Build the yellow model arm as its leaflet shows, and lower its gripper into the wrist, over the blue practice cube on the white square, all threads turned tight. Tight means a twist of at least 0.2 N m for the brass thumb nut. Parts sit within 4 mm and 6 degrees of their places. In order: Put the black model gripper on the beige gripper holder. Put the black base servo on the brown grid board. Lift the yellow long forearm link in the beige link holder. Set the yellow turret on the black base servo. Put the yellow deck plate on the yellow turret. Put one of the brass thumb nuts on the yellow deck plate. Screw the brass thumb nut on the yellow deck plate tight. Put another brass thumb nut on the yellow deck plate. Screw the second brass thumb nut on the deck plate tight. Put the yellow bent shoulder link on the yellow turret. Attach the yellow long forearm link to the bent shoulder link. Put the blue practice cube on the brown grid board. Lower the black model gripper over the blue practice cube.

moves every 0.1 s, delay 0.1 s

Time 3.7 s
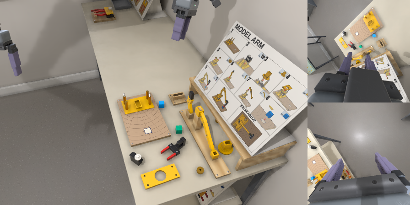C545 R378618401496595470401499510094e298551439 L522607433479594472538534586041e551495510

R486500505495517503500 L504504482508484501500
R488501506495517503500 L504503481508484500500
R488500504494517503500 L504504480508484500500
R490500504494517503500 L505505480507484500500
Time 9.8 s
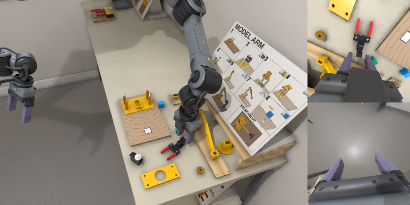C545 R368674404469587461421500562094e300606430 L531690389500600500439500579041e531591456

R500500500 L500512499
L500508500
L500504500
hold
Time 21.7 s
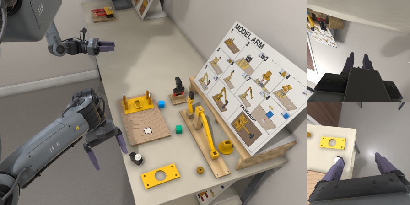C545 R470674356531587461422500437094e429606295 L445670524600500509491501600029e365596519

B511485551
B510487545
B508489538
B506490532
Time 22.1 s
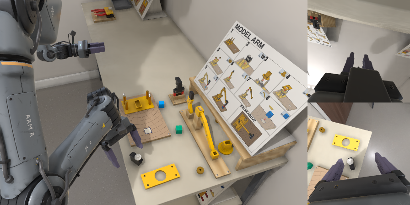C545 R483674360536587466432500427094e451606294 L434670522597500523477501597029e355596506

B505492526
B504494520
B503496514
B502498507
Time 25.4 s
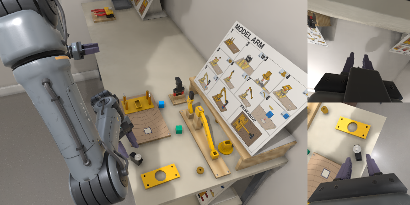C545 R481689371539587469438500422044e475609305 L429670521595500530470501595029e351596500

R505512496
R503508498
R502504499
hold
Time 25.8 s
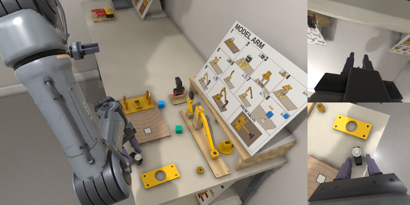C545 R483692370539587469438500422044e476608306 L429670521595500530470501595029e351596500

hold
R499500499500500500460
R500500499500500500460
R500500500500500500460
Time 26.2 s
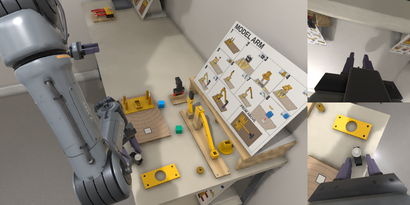C545 R483692370539587469438500422044e476608306 L429670521595500530470501595029e351596500

hold
hold
R500500500500500500468
hold
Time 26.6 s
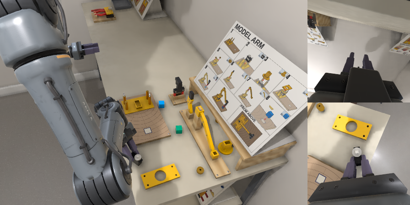C545 R483692370539587469438500422019e476608306 L429670521595500530470501595029e351596500

hold
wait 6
R500492500
R500484501500498500500
R497484504500494503500
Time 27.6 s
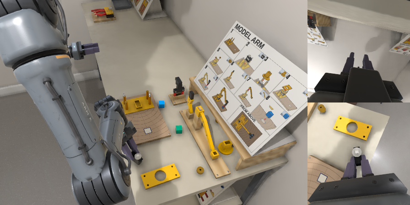C545 R483689370539587470439500421019e475608304 L429670521595500530470501595029e351596500

R494487509499489506500
R492491512499486507500
R493494514499484507500
R495496514500484507500
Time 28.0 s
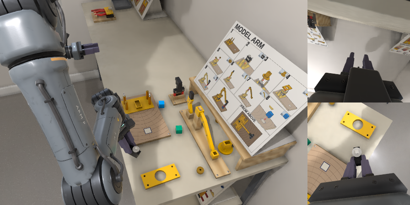C545 R480685375535591476457493410019e471609303 L428670521595500530470501595029e351596500

R496497514500484507500
R497496515500483507500
R498496517500483507500
R499496517501483506500
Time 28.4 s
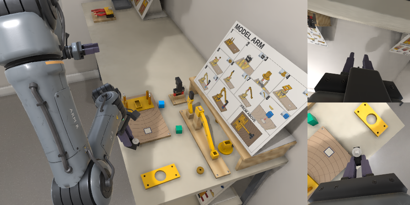C545 R478683382530594485482490402019e464611303 L429670521595500530470501595029e351596500

R499496516501483505500
R500496516501483505500
R501497517501483505500
R501497517501483505500
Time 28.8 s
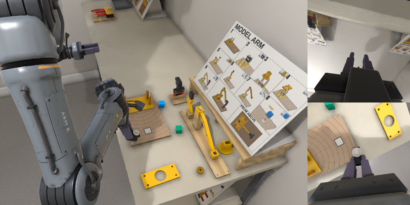C545 R478682389525597494509491401019e457614306 L429670521595500530470501595029e351596500

R501497517502483504500
R501497517502483504500
R503496517502483504500
R502497517502483503500
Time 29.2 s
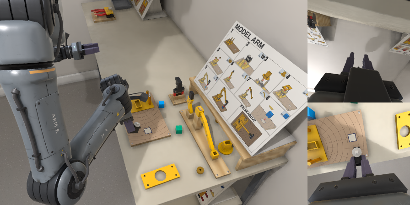C545 R479680397518598502536495407019e447619312 L429670521595500530470501595029e351596500

R502497517502483502500
R503497517503482502500
R502498518503482503500
R503498518503483502500
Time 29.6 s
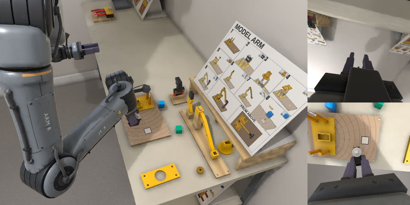C545 R480679404513599511560501420019e440622321 L429670521595500530470501595029e351596500

R503498518504483502500
R504498516504483501500
R503499516504483501500e491504523
R503499517504483500500e493503523
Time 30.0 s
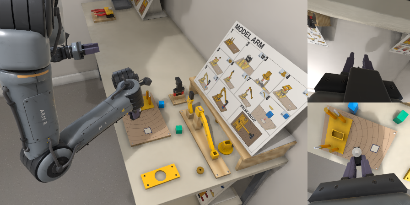C545 R482678412507598519579506439019e435625331 L429670521595500530470501595029e351596500

R502499518504483500500e499504521
R504499517505483500500e507503518
R504500516505483500500e511502514
R503501515505483499500e514502508
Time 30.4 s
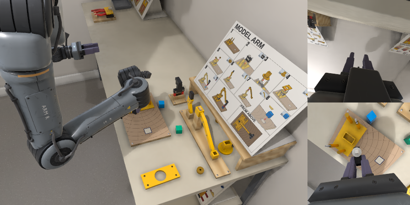C545 R483678420501596527592510463019e438626339 L429670521595500530470501595029e351596500

R502501516506483499500
R502501515506483499500
R502502515506483498500
R502503514506484498500
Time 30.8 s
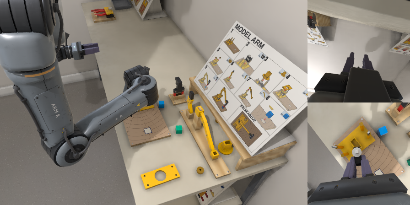C545 R484679427495594535599509490019e446626339 L429670521595500530470501595029e351596500

R502503513507484498500
R501504514507483497500e528496489
R500506513507484497500e535493485
R501506510507486497500e531493487
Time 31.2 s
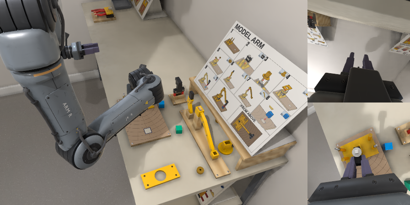C545 R484681433489590542599505516019e458625336 L429670521595500530470501595029e351596500

R500507508507487497500e524493490
R498506505505491498500e517495493
R499504503503495499500e511496496
R500502501
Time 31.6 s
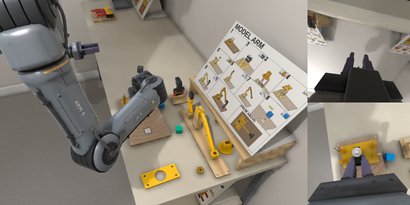C545 R484684435485587547595500530019e466622332 L429670521595500530470501595029e351596500

hold
hold
R500500500
hold
R500502501500499501500
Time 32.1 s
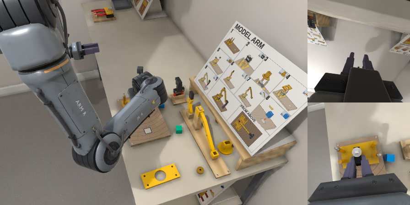C545 R484684435485587547595500530019e467622332 L429670521595500530470501595029e351596500

R499505501501499501500e507498499
R499506501e509497497
R500505500e507497497
R500506500e507497498
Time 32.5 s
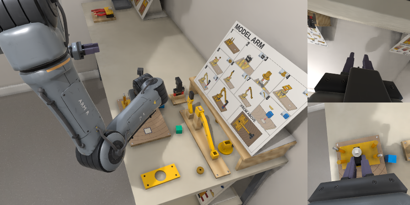C545 R484686436484587547595500531019e470621331 L429670521595500530470501595029e351596500

R499506501e507497499
R499505500e506498499
R500505500e506498499
Re504498500
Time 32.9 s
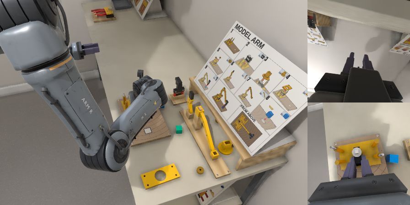C545 R484688436484586548595500531019e472620331 L429670521595500530470501595029e351596500

hold
hold
hold
R499503500500500500513
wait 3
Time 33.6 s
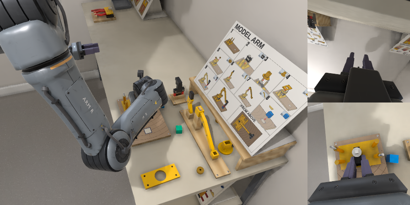C545 R484688436484586548595500531019e473620330 L429670521595500530470501595029e351596500

hold
hold
R501496498 L500500499499500500500
R502489494 L500499497496501501500
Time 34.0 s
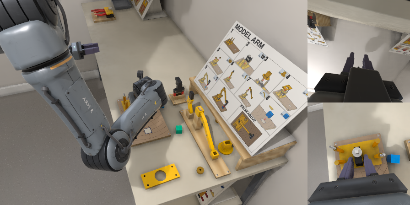C545 R484689436484586548595500531032e473620330 L429670521595500530470501595029e351596500

R504481489 L501497495492503502500e493487509
R506474485499501500500 L502496492488504502500e494482515
R510475478498505500500 L505495488485505503500e497480521
R515482469498512499500 L510495485484506504500e499478523
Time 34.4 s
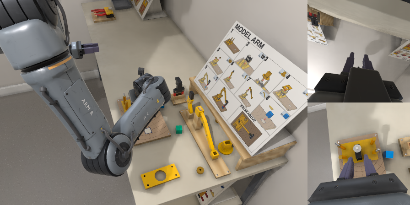C545 R486680430485587547596500530032e474617324 L429669518597507525474514596029e349589506

R518488462498516499500 L514495482483505505500e502480523
R521491457497518499500 L517495479483504505500
R525492455498518499500 L521495478483504505504
R526492454499518498500 L525495477483504506500
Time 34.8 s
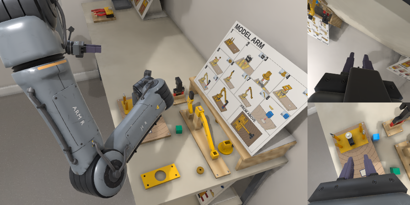C545 R495674413498589546600499505032e470611307 L436666510597519515479537591029e351581516

R525492453499517498500e487478461 L527495475483504506509
R525492453500517498500e487476464 L528495474483503506500
R526492453501517498500e488473464 L529495474484502507505
R527492453501517498500e490470466 L530495473484502508500
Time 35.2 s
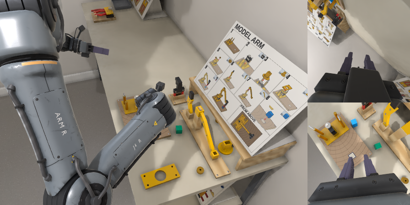C545 R506671391513589544598497478032e465600290 L448664499595531504479557579043e356577523

R527493453501517498500e490468469 L532495472483502508503
R527493453502517498500e491466471 L533496472483501508500
R526493453502517498500e493464473 L533496472484501508500
R526492453503517497500e493464477 L534496471484501509500
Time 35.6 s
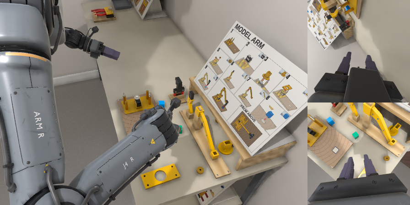C545 R518667370527587541588495453032e461585277 L463662486591542492472573562046e361580526

R526492455504517497500 L535496471484500510500
R525493456504518497500 L535496471485499510500
R524493459504518497500 L536496470485499510500
R521494463505517497500 L536496470485499511500
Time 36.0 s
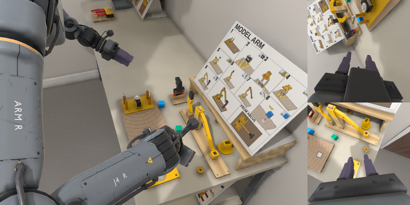C545 R529664350541584537572495431032e460570269 L479661473584552482460581544046e368589524

R518495469505516496500e493483493 L535496471486499511500
R514496475505516496500e488494496 L535497470486499511500
R510497483505513497500e487501498 L535497470486498512500
R506498490504509498500 L536497471487498513500
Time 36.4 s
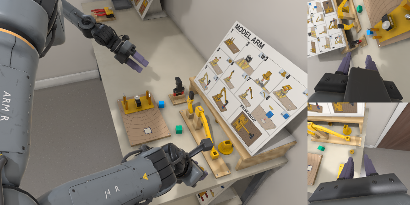C545 R536661337553579532553499415032e456565267 L495659459575560471445580524046e381602519

R503499495502505499500 L536498471487498513500
L535498471487497513500
L534498471488497513500
L533499471488497514500
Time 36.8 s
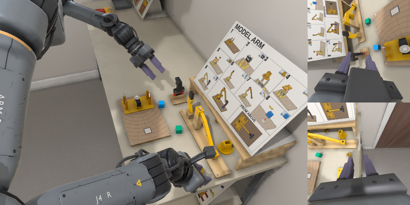C545 R538661335556577530547500412032e454566267 L511658446564567462430571506046e402613511

L532499472488496515500
L532499473489496515500
L530500473490496514500
L529501474491496515500
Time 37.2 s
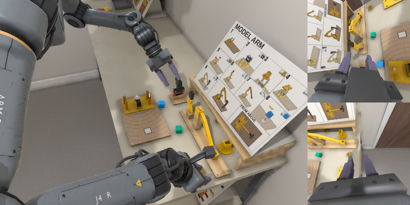C545 R538661335556577530547500412032e454566267 L525658433551572453416553491046e425618499

L527502475491496516500
L526502476491496515500
L523503478492495515500
L519504480493495516500
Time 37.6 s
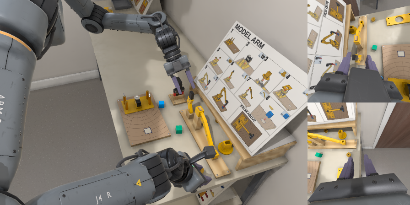C545 R538661335556577530547500412032e454566267 L537659422537575446407530479046e445615487

L516505482493495516500
L512506485494496515500
L507506489496497511500
L504504492498498507500
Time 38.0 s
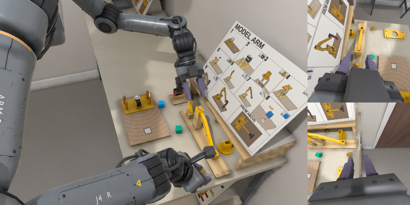C545 R538661335556577530547500412032e454566267 L544661415523577440405505471046e458609478

L501503496499499504500
L501501499
hold
hold
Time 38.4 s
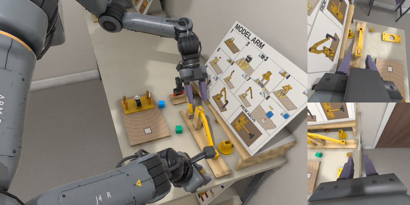C545 R537661335556577530548500412032e454566267 L544662413520577439405500469046e460607477

L501503498
L502507495
L503511491500499500500
L504514489
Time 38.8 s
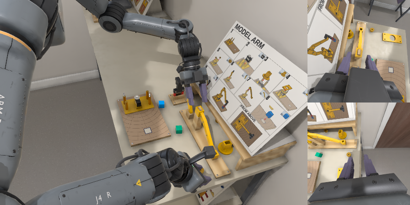C545 R537661335556577530548500412032e454566267 L545665411520577439405500468046e460607475

L504514489
L504512490
L503509493
L502506495
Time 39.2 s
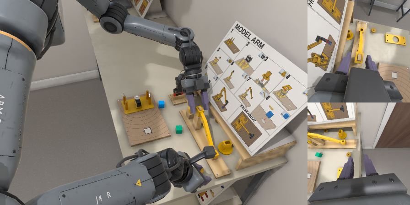C545 R537661335556577530548500412032e454566267 L547671406520577439405500468046e462606471

L500504497
L500502499
hold
L500500500499500500460
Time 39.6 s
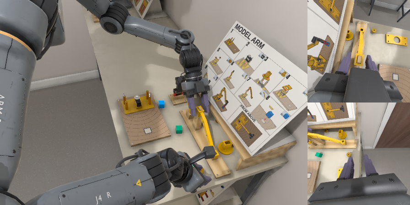C545 R537661335556577530548500412032e454566267 L547672406520577439405500468046e463606471

L500500500499500500460
L500500501500500500460
L500500501501500500461
L500500500
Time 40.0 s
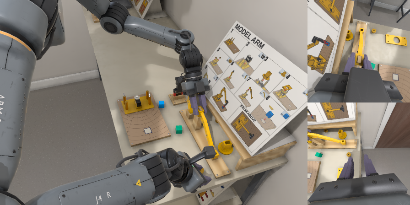C545 R537661335556577530548500412032e454566267 L547672406520577439405500468022e463606471

hold
hold
L500500500500500500500
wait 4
L501492500
L501484500
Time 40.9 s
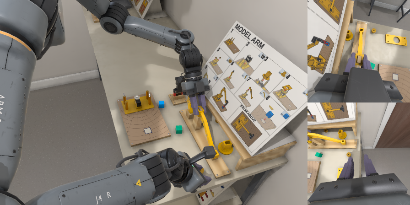C545 R537661335556577530548500412032e454566267 L547671406520577439405500468022e463606471

L501478500
L500475500500499500500
L499476500501495501500
L495480500502490502500
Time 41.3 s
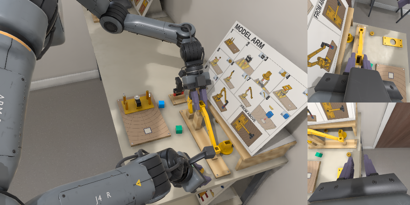C545 R538661335556577531548500412032e454566267 L547661406521577440406500467022e461607473

L490484498503486502500e479516496
L485488498504484502500
L482490497503484501500
L479491497503483501500
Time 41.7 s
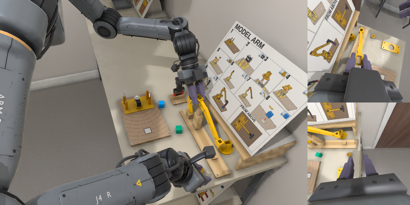C545 R537661335556577530548500412032e454566267 L542655405531581450415500447022e451614471

L476493497502483501500
R500500500 L475495496502483500500
L473496496502483499500
L472496496501483499500
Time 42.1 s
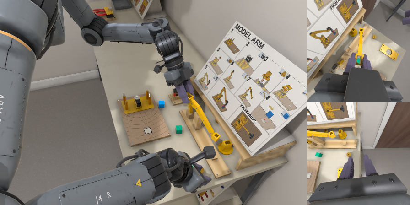C545 R537661335556577531548500412032e454566267 L531652404543583463433502426022e437621471

L472497496501483499500
L473498496501483498500
L473499496501484497500
L473500497500484497500
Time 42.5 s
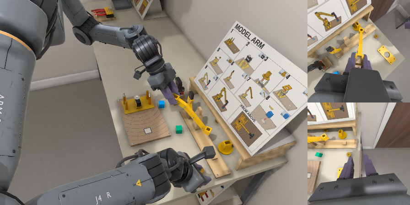C545 R537661335556577531548500412032e454566267 L518650402552582478455504411022e434620484

L473501497499483497500
L473501496499483497500
L475502497499484497500
L476503497499484496500
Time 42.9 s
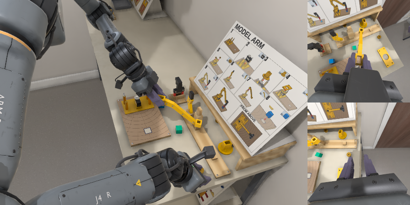C545 R537661336556577531548500412032e454566267 L506651401561579492480505402022e452609493

L478504498500484495500
L481505499500484495500
L485506499499484495500
L488506500498484494500
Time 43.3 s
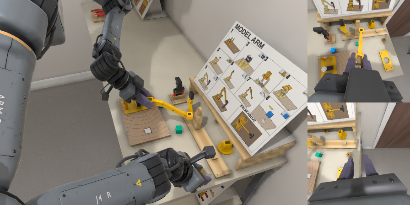C545 R538661336556577530548500412032e454566267 L497653401567574507506505400022e467599485

L495505501498485493500
L500505502499488494500
L502505502499492496500
L503504502500495498500
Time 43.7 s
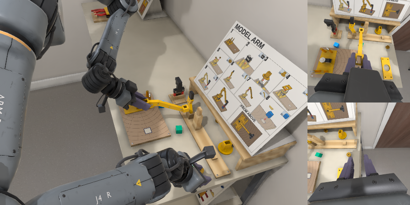C545 R538661335556577530548500412032e454566267 L495655402571568520526501404022e471596476

L502502501500498499500
hold
hold
hold
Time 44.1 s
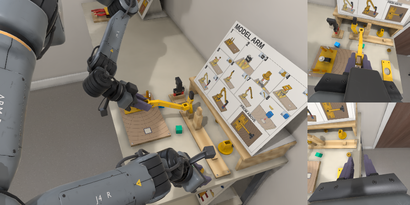C545 R537661336556577530548500412032e454566267 L496656402571567522529500404022e471596476

L505502502
L510506503
L516510505501499499500
L520513506
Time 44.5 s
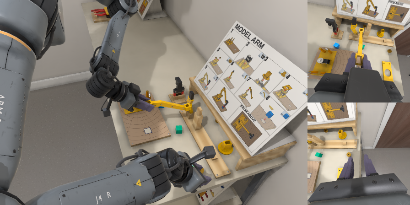C545 R537661336556577531548500412032e454566267 L500659403571567522530500405022e471597477

L522514507500500500500
L522515508
L521516507
L522515506
